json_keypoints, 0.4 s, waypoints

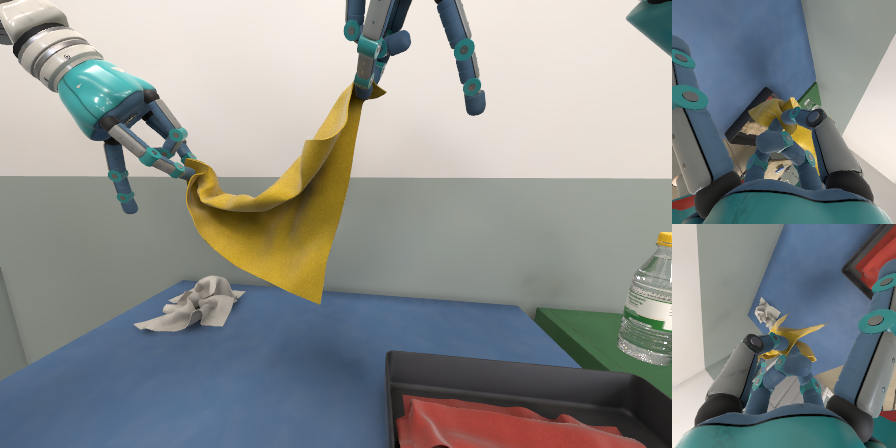R 438 6 397, 51 29 -81, -86 28 -43, 0, tips 0 -3 119, 98 0 106, 0 9 124, 17 0 79. L 475 225 316, 38 -56 -73, 92 22 31, 0, tips 0 5 121, 98 0 107, 0 -7 122, 17 0 79. Base. Head 6 12. Camera 169 10 314, 97 10 -20, 10 -99 0
{"right": {"points": [376.9, -29.1, 495.0, 446.1, 2.8, 401.8, 429.0, 8.4, 393.2], "thumb": [0.0, -2.6, 119.3], "index": [98.1, 0.0, 106.5], "middle": [0.0, 8.7, 123.5], "ring": [17.3, 0.0, 79.2]}, "left": {"points": [429.4, 292.9, 404.1, 484.3, 227.4, 319.2, 465.8, 223.1, 313.0], "thumb": [0.0, 5.4, 120.6], "index": [97.7, 0.0, 106.7], "middle": [0.0, -7.4, 122.0], "ring": [17.2, 0.0, 78.8]}, "base": [0.0, 0.0, 0.000], "head": [0.101, 0.202]}

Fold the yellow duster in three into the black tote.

{"right": {"points": [376.8, -31.7, 518.2, 440.2, -2.3, 420.1, 422.1, 0.3, 411.3], "thumb": [0.0, 1.1, 116.9], "index": [97.4, 0.0, 106.1], "middle": [0.0, 2.8, 120.3]}, "left": {"points": [425.4, 301.5, 373.7, 473.3, 226.4, 292.6, 454.5, 224.1, 286.1], "thumb": [0.0, -2.0, 115.9], "index": [98.0, 0.0, 106.7], "middle": [0.0, 0.6, 117.7], "ring": [17.2, 0.0, 79.3]}}
